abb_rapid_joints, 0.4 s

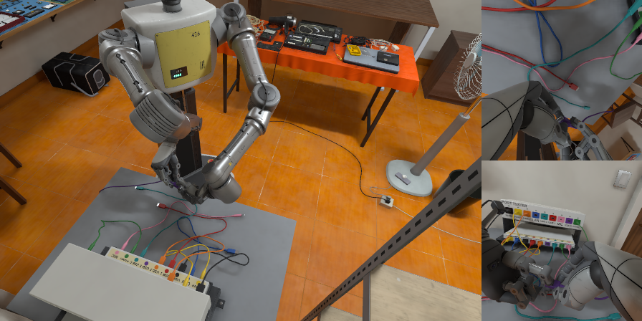R joints 92 27 -130 136 -128 104 39, 405 -255 111, 47 -2 -88, 30 -94 19, 2, tips 17 38 134, 19 64 135, 7 48 68, -11 46 60. L joints 74 0 -78 57 127 -79 77, 419 -245 107, -94 -34 0, -4 9 100, 0, tips 18 -43 122, 19 -63 124, 7 -49 68, -12 -47 60. Torso joints 771. Base. Camera 998 -435 923, -50 42 -76, 60 80 4
T_ROB_R: MoveAbsJ [92.3,26.9,-129.9,135.7,-128.1,103.7,38.6], vmax, fine, tool0;
T_ROB_R: g_MoveTo 1.9;
T_ROB_R: Set_thumb [16.5,37.9,133.6];
T_ROB_R: Set_index [18.6,63.7,134.7];
T_ROB_R: Set_middle [7.2,48.4,67.7];
T_ROB_R: Set_ring [-10.8,46.3,60.3];
T_ROB_L: MoveAbsJ [73.7,-0.3,-78.2,56.9,127.1,-78.8,76.9], vmax, fine, tool0;
T_ROB_L: g_MoveTo 0.0;
T_ROB_L: Set_thumb [18.4,-42.8,122.1];
T_ROB_L: Set_index [18.7,-62.6,123.6];
T_ROB_L: Set_middle [6.8,-48.8,67.6];
T_ROB_L: Set_ring [-11.6,-46.7,59.7];
Set_torso [771.0];
Set_base [0.0,0.0,0.0];

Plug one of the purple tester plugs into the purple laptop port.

T_ROB_R: MoveAbsJ [92.3,27.0,-129.9,135.6,-128.0,103.7,38.6], vmax, fine, tool0;
T_ROB_R: g_MoveTo 0.0;
T_ROB_R: Set_thumb [23.5,63.8,122.6];
T_ROB_R: Set_index [21.2,40.6,124.6];
T_ROB_R: Set_middle [7.2,47.7,68.3];
T_ROB_R: Set_ring [-10.8,46.1,60.5];
T_ROB_L: MoveAbsJ [73.6,-0.2,-78.2,57.2,127.2,-78.8,77.0], vmax, fine, tool0;
T_ROB_L: Set_thumb [20.4,-51.8,118.1];
T_ROB_L: Set_index [20.7,-51.6,117.7];
T_ROB_L: Set_middle [6.8,-48.9,67.6];
T_ROB_L: Set_ring [-11.6,-46.8,59.6];
Set_base [0.1,0.1,0.0];
